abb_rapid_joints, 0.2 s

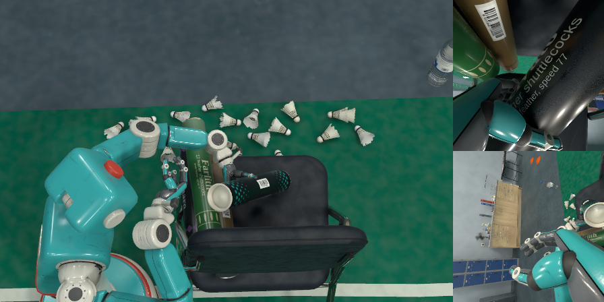R joints 105 21 -42 125 -113 58 -6, 300 93 971, -14 92 37, 71 35 -60, 20, tips 10 16 82, 15 46 83, 4 46 83, -7 26 44, -14 26 40. L joints 61 48 -52 58 143 -59 132, 493 183 607, 79 -60 14, 36 63 69, 63, tips 11 8 81, 14 -65 82, 3 -65 83, -8 -64 81, -18 -65 70. Torso joints 63. Camera 355 -480 2087, 5 47 -88, 100 -6 2
T_ROB_R: MoveAbsJ [105.2,20.7,-42.5,124.9,-112.8,57.6,-6.0], vmax, fine, tool0;
T_ROB_R: g_MoveTo 20.3;
T_ROB_R: Set_thumb [10.1,15.7,81.9];
T_ROB_R: Set_index [15.3,45.9,82.7];
T_ROB_R: Set_middle [4.0,45.8,82.8];
T_ROB_R: Set_ring [-6.6,26.5,43.6];
T_ROB_R: Set_little [-14.5,26.2,39.5];
T_ROB_L: MoveAbsJ [60.8,48.0,-51.5,58.0,142.6,-59.1,132.1], vmax, fine, tool0;
T_ROB_L: g_MoveTo 62.9;
T_ROB_L: Set_thumb [11.0,8.2,80.9];
T_ROB_L: Set_index [13.6,-64.6,82.4];
T_ROB_L: Set_middle [2.9,-64.6,83.3];
T_ROB_L: Set_ring [-7.6,-64.5,80.9];
T_ROB_L: Set_little [-18.2,-64.7,69.7];
Set_torso [62.7];

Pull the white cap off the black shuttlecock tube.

T_ROB_R: MoveAbsJ [98.9,19.3,-40.9,129.2,-117.5,54.1,1.1], vmax, fine, tool0;
T_ROB_R: Set_thumb [9.5,16.3,81.6];
T_ROB_R: Set_index [15.3,46.0,82.7];
T_ROB_R: Set_middle [3.8,45.6,82.5];
T_ROB_R: Set_ring [-6.6,26.3,44.4];
T_ROB_R: Set_little [-14.4,26.2,39.6];
T_ROB_L: g_MoveTo 47.5;
T_ROB_L: Set_thumb [6.9,-28.7,78.9];
T_ROB_L: Set_index [13.2,-34.4,79.5];
T_ROB_L: Set_middle [3.4,-50.1,81.7];
T_ROB_L: Set_ring [-6.6,-56.9,81.0];
T_ROB_L: Set_little [-18.3,-61.4,70.8];
